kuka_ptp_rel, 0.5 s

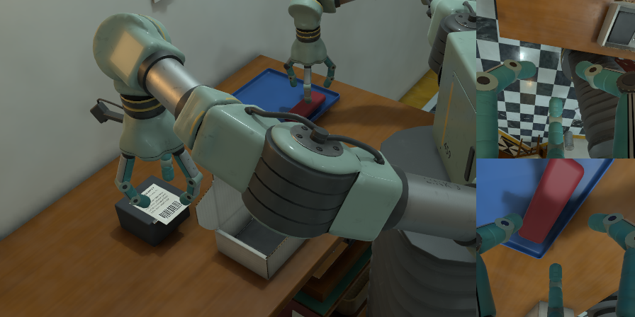R joints 98 100 -112 101 -121 92 13, 278 -605 93, -1 1 -100, -77 63 1, 81, tips 0 -49 146, 42 25 147, -42 24 146. L joints 118 13 -101 69 -104 118 -75, 550 62 381, 0 0 -100, 0 -100 0, 52, tips 0 34 146, 29 -17 146, -29 -17 146. Torso joints 410. Base. Camera 394 689 963, 5 -76 -65, -100 0 -9

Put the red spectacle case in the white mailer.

R: PTP_REL {A1 0.12, A2 0.12, A3 0.03, A4 -0.01, A5 -0.09, A6 0.19, A7 -0.20}
L: GRIP(52.2)
